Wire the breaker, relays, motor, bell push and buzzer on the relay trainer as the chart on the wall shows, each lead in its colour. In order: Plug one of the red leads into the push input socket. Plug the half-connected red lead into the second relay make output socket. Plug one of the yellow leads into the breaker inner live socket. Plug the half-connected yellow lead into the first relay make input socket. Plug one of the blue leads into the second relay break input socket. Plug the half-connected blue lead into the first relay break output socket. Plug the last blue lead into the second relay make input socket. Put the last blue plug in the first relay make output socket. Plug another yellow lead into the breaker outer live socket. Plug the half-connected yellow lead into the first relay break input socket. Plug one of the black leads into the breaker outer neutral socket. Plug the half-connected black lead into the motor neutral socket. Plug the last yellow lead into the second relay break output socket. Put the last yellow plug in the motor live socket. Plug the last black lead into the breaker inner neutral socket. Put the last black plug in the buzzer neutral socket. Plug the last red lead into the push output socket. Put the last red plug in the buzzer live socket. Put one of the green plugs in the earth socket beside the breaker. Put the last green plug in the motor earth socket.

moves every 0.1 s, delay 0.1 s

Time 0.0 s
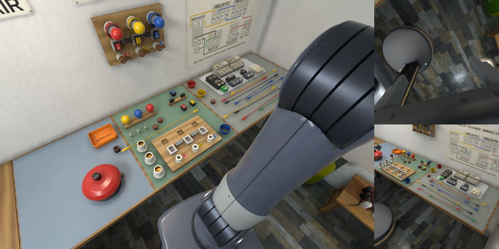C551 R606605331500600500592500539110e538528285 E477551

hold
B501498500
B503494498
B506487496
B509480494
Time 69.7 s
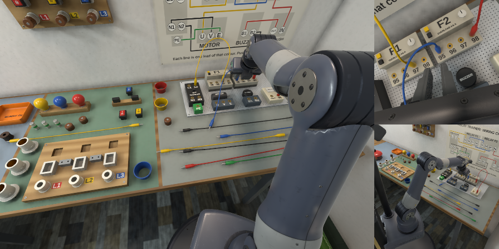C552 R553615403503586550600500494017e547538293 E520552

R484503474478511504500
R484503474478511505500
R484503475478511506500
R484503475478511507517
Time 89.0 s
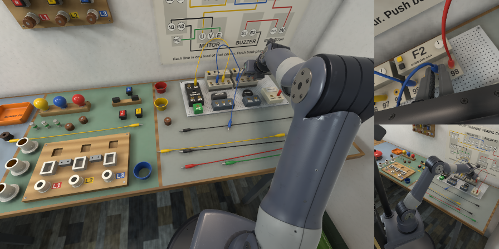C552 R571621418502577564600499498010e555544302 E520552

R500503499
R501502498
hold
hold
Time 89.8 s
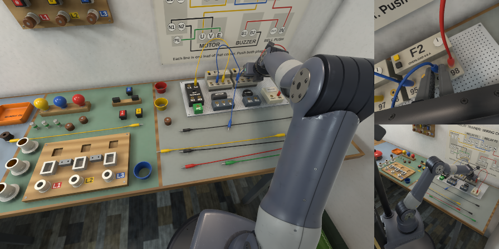C552 R571623418501576565600500498010e555545303 E520552

R501518499
R500515499
R500513498
R500509498
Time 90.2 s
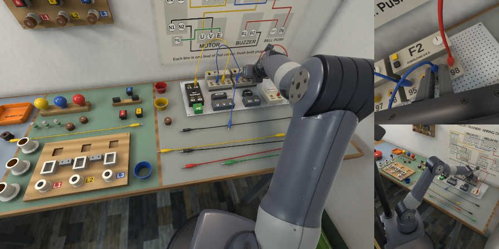C552 R571625418502574567600499498010e556546304 E520552

R500504498
R501499498
R501497498
hold
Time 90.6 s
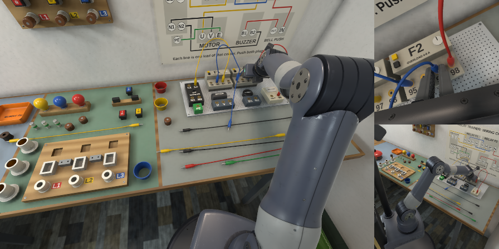C552 R571625418502576565600500498010e555545303 E520552

hold
R500497498500500500510
R500498498500500500507
hold
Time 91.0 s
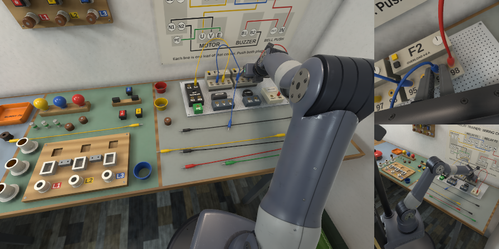C552 R571624418501576565600500498016e555546303 E520552

R501499499
hold
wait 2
R500498498
R500493495
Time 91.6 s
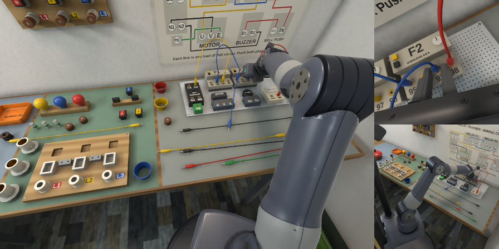C552 R571624418501576564600500498017e555545303 E520552

R500487492
R499483488499501500500
R498481484497502500500
R496482481494504501500
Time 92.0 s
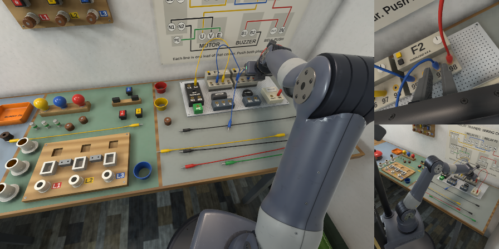C552 R571620415502577564600500497017e555543300 E520552

R494488478489507501500
R492494477484509502500
R490498476481511503500
R489502475480512504500
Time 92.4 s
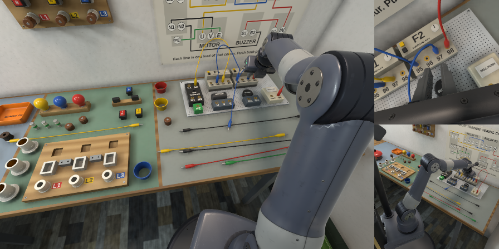C552 R569615407506584554599500490017e552540296 E520552

R489503475479513505500
R488502475479513506500
R488503476479512507500
R488503476480512508517
